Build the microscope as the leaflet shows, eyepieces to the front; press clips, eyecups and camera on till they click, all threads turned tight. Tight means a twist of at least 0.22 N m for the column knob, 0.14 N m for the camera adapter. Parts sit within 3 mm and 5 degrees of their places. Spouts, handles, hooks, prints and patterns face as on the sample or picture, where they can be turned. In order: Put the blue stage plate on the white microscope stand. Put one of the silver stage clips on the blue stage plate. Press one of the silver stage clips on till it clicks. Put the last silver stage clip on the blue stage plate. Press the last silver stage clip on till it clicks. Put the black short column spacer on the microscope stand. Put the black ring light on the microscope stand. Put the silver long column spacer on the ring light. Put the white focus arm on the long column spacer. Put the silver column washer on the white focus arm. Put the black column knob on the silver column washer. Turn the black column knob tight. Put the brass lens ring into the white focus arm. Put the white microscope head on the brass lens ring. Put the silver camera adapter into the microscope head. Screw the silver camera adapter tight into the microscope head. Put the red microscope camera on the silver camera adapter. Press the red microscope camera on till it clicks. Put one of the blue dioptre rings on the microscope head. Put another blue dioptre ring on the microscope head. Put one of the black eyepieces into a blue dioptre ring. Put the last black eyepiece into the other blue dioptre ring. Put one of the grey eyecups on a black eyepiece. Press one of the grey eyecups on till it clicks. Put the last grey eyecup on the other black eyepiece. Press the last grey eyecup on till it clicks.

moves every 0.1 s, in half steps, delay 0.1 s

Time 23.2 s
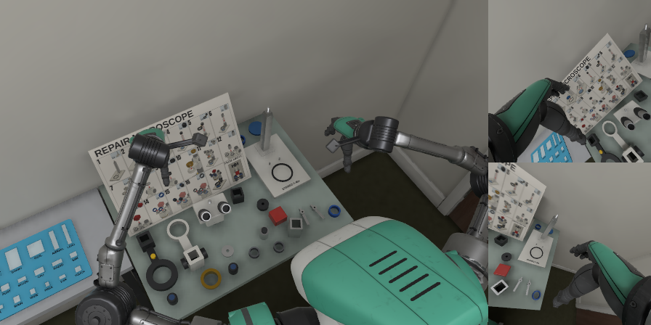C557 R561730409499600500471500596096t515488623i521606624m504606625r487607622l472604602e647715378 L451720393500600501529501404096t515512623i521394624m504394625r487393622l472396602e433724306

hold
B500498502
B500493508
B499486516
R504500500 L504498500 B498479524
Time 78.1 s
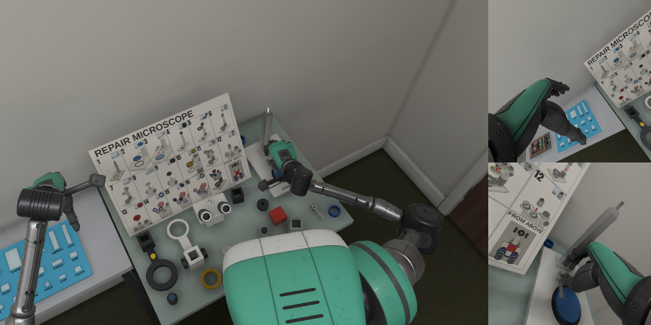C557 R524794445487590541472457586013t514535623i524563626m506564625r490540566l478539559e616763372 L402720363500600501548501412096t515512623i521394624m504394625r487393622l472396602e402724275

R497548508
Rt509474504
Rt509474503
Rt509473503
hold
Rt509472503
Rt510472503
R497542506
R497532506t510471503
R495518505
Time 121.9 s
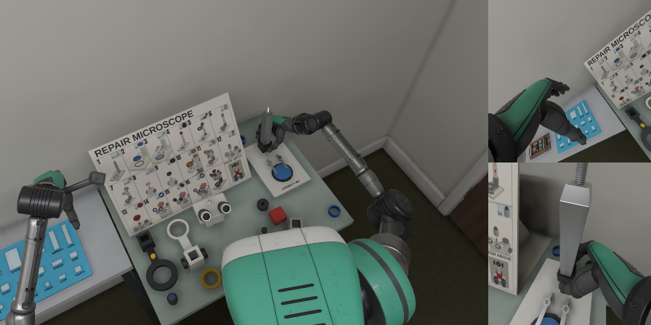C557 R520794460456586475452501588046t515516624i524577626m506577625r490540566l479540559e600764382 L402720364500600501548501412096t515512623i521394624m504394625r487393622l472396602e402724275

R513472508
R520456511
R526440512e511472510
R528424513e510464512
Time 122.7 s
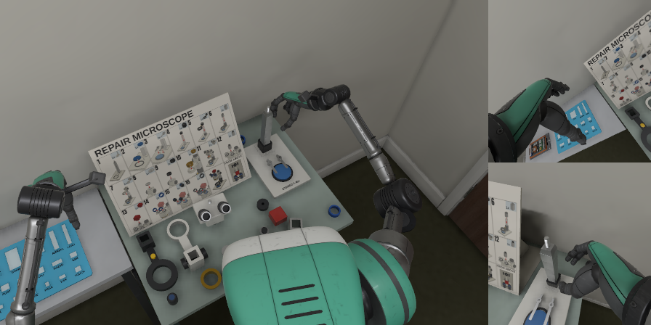C557 R529768465456586475452501587046t515516624i524577626m506577625r490540566l478540559e602754385 L402720364500600501548501412096t515512623i521394624m504394625r487393622l472396602e402724275

R532396513
R531396511
R527396508500500502500
R515398496
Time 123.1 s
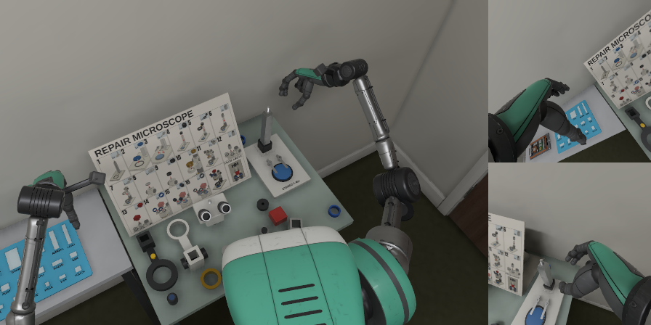C557 R536746467455586474451500587046t515516624i524577626m506577625r490540566l478540559e599745390 L402720364500600501548501412096t515512623i521394624m504394625r487393622l472396602e402724275

R494402477
R469422456498500500500
R445452438e504494499
R429478427500500502500
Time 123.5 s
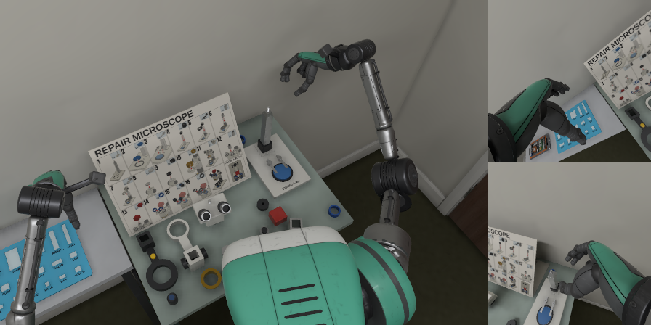C557 R533727461455585474451501587046t515516624i524577626m506577625r490540566l478540559e596737392 L402720364500600501548501412096t515512623i521394624m504394625r487393622l472396602e402724275

R423492425
R421498426
R421500424498498502500
R421500424
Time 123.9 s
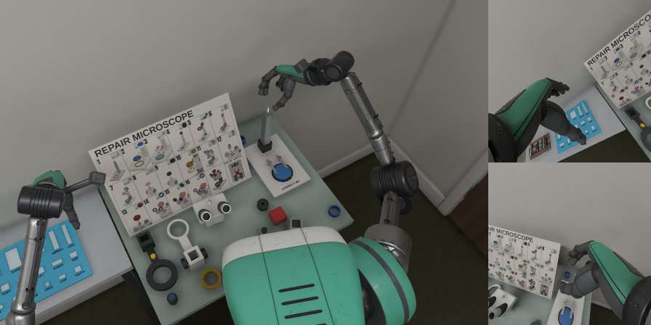C557 R516726445454585474451500587046t515516624i524577626m506577625r490540566l478540559e597740392 L402720364500600501548501412096t515512623i521394624m504394625r487393622l472396602e402724275

R421500424
R421500426
R421500426500498502500
R423498425
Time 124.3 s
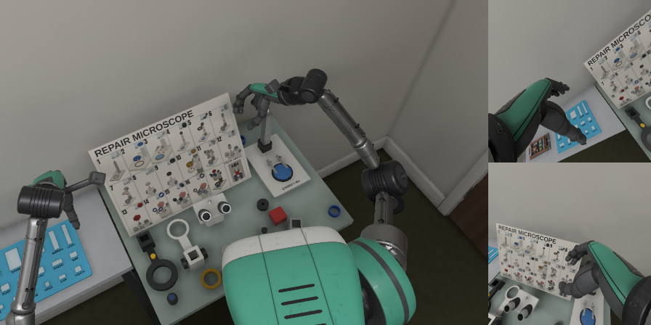C557 R499726429454585473451501587046t515516624i524577626m506577625r490540566l478540559e592743393 L402720364500600501548501412096t515512623i521394624m504394625r487393622l472396602e402724275

R423498425500500502500e460498510
R423498425e454494509
R421500424498500502500e444494509
R421498424
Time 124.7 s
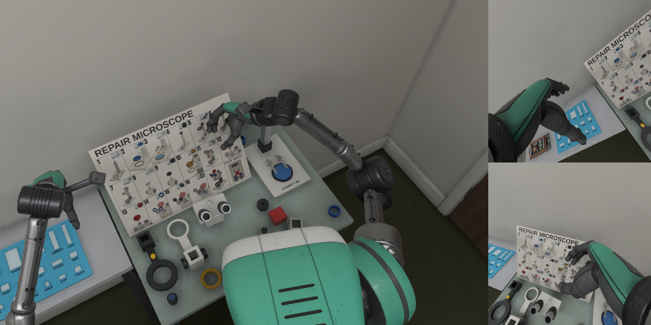C557 R483725413453584473451500587046t515516624i524577626m506577625r490540566l478540559e582743395 L402720364500600501548501412096t515512623i521394624m504394625r487393622l472396602e402724275

R421500426
R421500426
R423504425500498502500
R425514427
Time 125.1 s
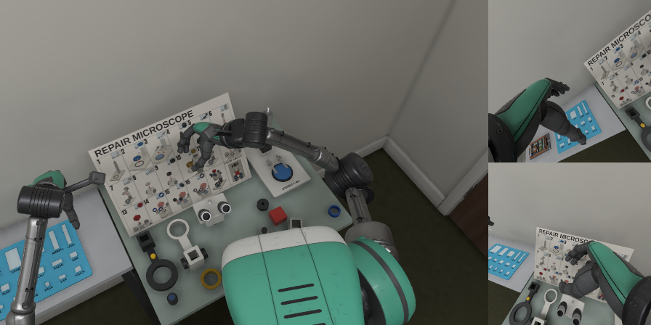C557 R465726397453584472451501587046t515516624i524577626m506577625r490540566l478540559e568741396 L402720364500600501548501412096t515512623i521394624m504394625r487393622l472396602e402724275

R426528433500500502500
R430548442
R439570453500500502500e466526486
R449586467e482536487
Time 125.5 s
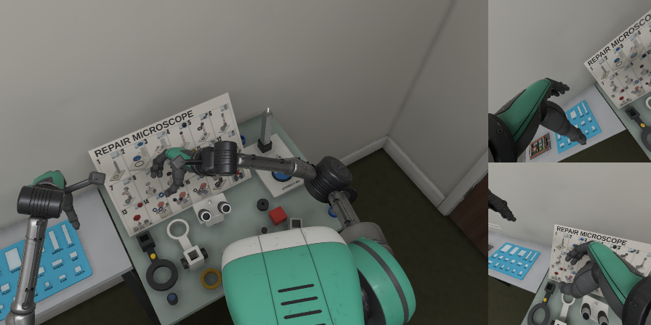C557 R450734383452583472450501587046t515516624i524577626m506577625r490540566l478540559e555742394 L402720364500600501548501412096t515512623i521394624m504394625r487393622l472396602e402724275

R459596477500500502500e492544487
R464600484
R468600487500500502500
R468600487
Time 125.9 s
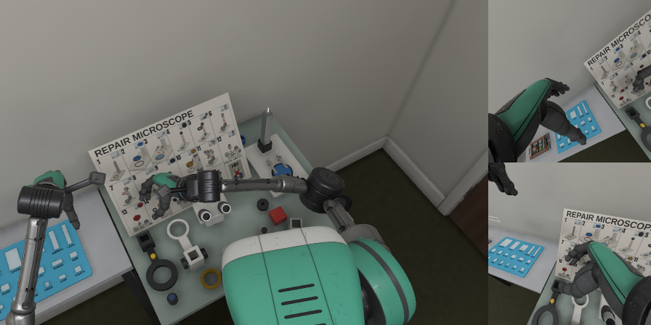C557 R441754379451583472450500587046t515516624i524577626m506577625r490540566l478540559e552751391 L402720364500600501548501412096t515512623i521394624m504394625r487393622l472396602e402724275

R468600487500500502500
R470596487e497540481
R473590490500500502500e497534481
R481578493e499528484
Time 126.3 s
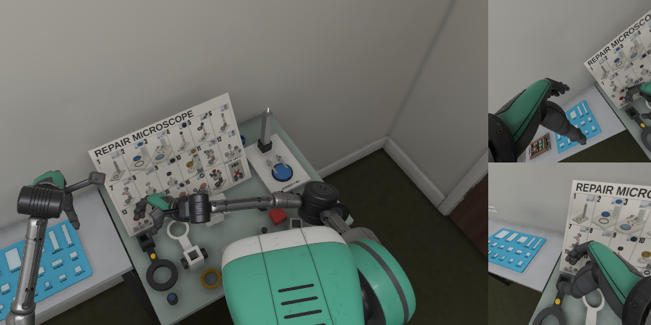C557 R434776376451582471450500587046t515516624i524577626m506577625r490540566l478540559e551761386 L402720364500600501548501412096t515512623i521394624m504394625r487393622l472396602e402724275

R489560494
R496540497
R498522500
R500510500
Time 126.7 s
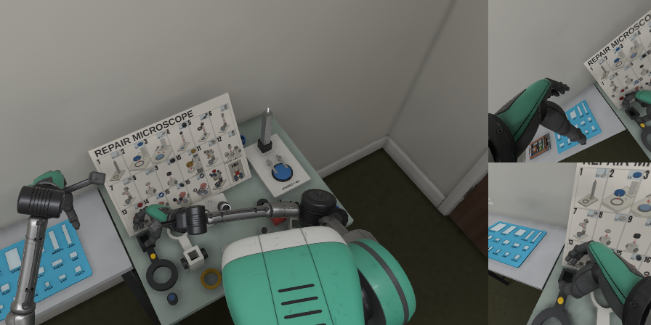C557 R431787375450582471450500587046t515516624i524577626m506577625r490540566l478540559e551766383 L402720364500600501548501412096t515512623i521394624m504394625r487393622l472396602e402724275

hold
hold
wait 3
Re501488508
Re503466521
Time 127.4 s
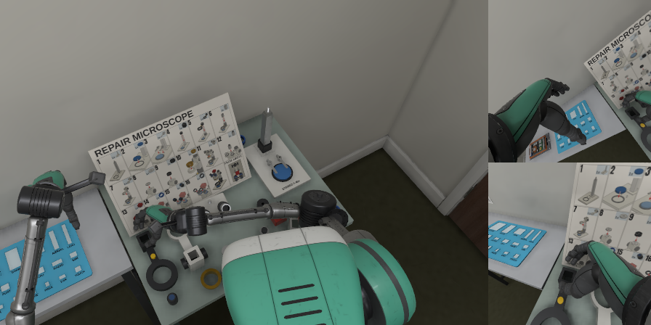C557 R431788375450582471450500587046t515516624i524577626m506577625r490540566l478540559e551767383 L402720364500600501548501412096t515512623i521394624m504394625r487393622l472396602e402724275

Re501448529
Re501442529
R502500500e500442524
R502500502e499454516
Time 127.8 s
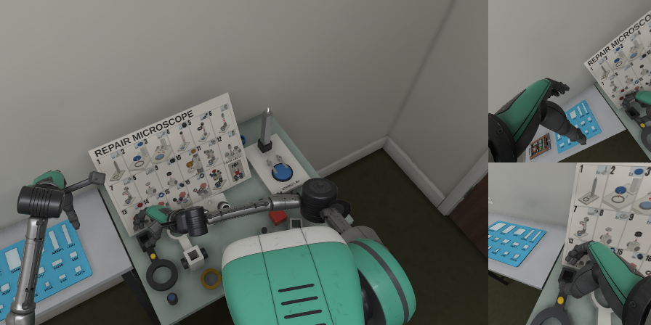C557 R431788375450582471450500587046t515516624i524577626m506577625r490540566l478540559e551757388 L402720364500600501548501412096t515512623i521394624m504394625r487393622l472396602e402724275

Re499478508
hold
hold
hold
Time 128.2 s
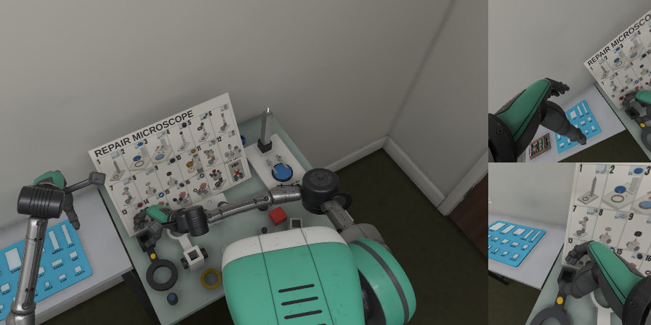C557 R431788375450582471450500587046t515516624i524577626m506577625r490540566l478540559e551752390 L402721364500600501548501412096t515512623i521394624m504394625r487393622l472396602e402724275

hold
R500504498
R500510500
R500522500498502500500
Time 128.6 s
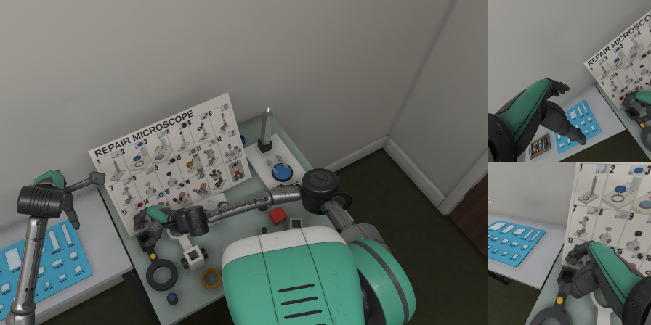C557 R431789375450582471450500587046t515516624i524577626m506577625r490540566l478540559e551752390 L402720364500600501548501412096t515512623i521394624m504394625r487393622l472396602e402724275

R500530500
R500532500
R500530500
R500522498
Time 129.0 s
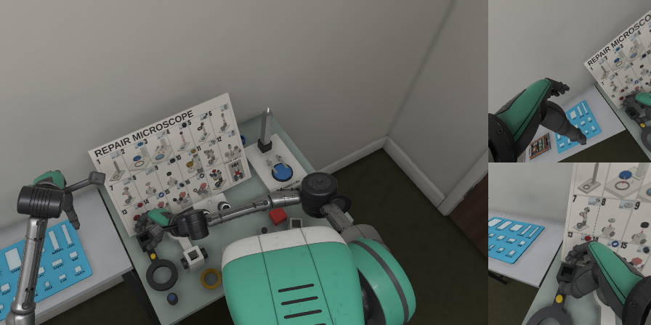C557 R431795375450582471451501587046t515516624i524577626m506577625r490540566l478540559e551755389 L402720364500600501548501412096t515512623i521394624m504394625r487393622l472396602e402724275

R500512500
hold
hold
Rt500503500i500496500m500498500
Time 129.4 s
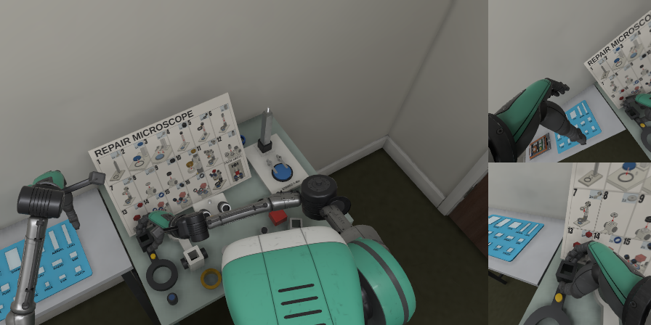C557 R431798375450582471451501587046t515516624i524577626m506577625r490540566l478540559e551756388 L402720364500600501548501412096t515512623i521394624m504394625r487393622l472396602e402724275

Rt500505500i500494500m500495500
Ri500494499
Rt500504500i500497500m500495500
Rt500499500i499500500m500495500
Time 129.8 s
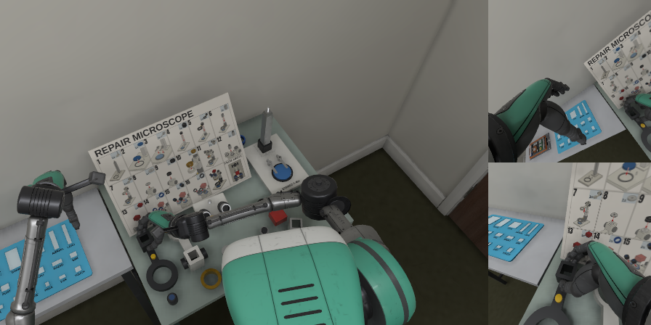C557 R431798375450582471451501587038t515520624i524572625m506573625r490540566l478540559e551756388 L402720364500600501548501412096t515512623i521394624m504394625r487393622l472396602e402724275

R500500498t500505499i499497499m500498499
Rt501517497i499491498m500493498r500500498l501500498
Rt502529492i499486497m500489496r500500497
Rt503531490i499485496m499486495l501500497
Rt503531490i498483496m499485495r500500497
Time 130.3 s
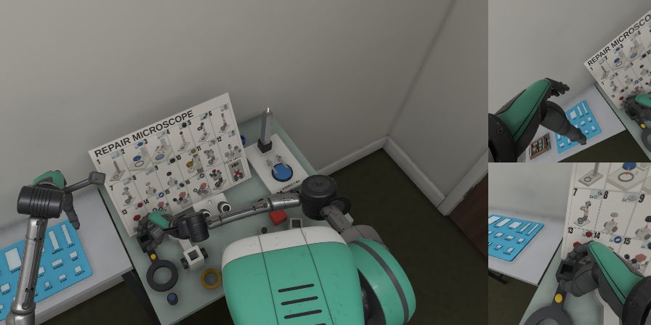C557 R431798375450582471451501587034t515522624i524571625m507572625r490540564l479540557e551757388 L402720364500600501548501412096t515512623i521394624m504394625r487393622l472396602e402724275

Rr500500497l500500498
Rl500500498
Rr500500497l500501498
hold
R500496500r500500497l500501498
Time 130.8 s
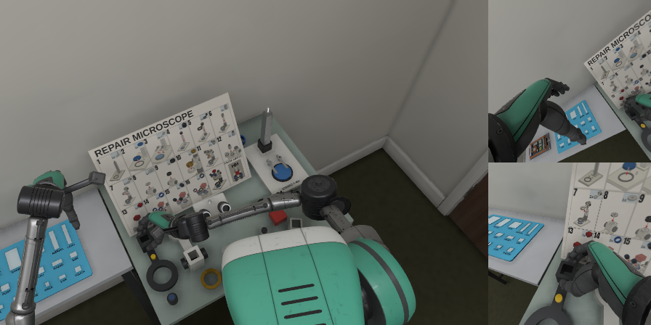C557 R431798375450582471451501587034t515522624i524571625m506571625r491540560l479540554e551757388 L402720364500600501548501412096t515512623i521394624m504394625r487393622l472396602e402724275

R500490500e499488504
R500478500
R502466502r499501499l500501498
R504450511
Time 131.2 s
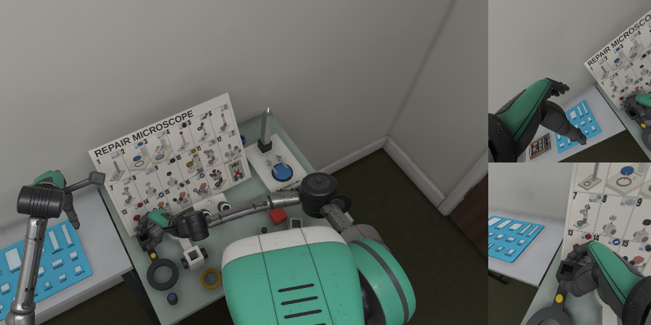C557 R431795375450582471451501587034t514522624i524571625m506571625r491540558l479541552e551755389 L402720364500600501548501412096t515512623i521394624m504394625r487393622l472396602e402724275

R508438524
R514428541r500502499e517460519
R520422550e525454520
R531422556e536458518
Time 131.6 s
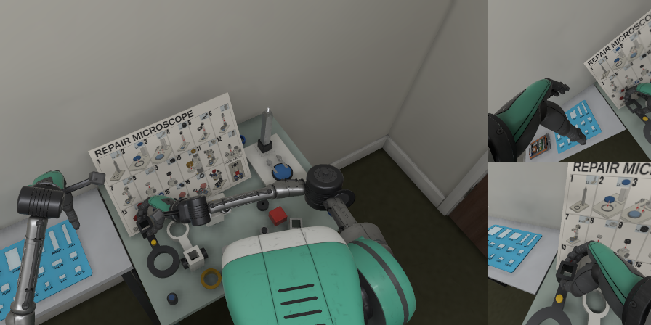C557 R433781382450582471451500587034t514522624i524571625m506571625r490542557l478542551e553749392 L402721364500600501548501412096t515512623i521394624m504394625r487393622l472396602e402724275

R541426559e546462518
R552434565e554468515
R560442567e563474512
R568452566e570476507
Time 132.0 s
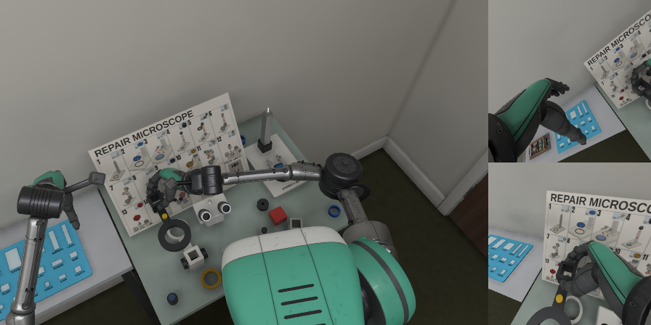C557 R443767395450582471451500587034t514522624i524571625m506571625r490542556l478542551e562741395 L402720364500600501548501412096t515512623i521394624m504394625r487393622l472396602e402724275

R572462565e570482503
R575464563t505531490r500501499e571484500
R577466563e567486497
R577464563e566486493
